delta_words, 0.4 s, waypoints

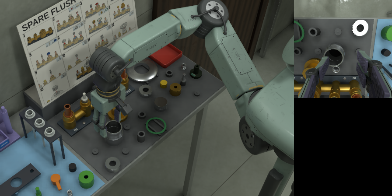R -68 1135 868, 0 100 1, -70 0 -71, 56. Camera 1246, 3 76 65, 100 -4 0

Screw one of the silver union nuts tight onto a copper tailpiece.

R right 11 down 55 near 74 tipaway 0
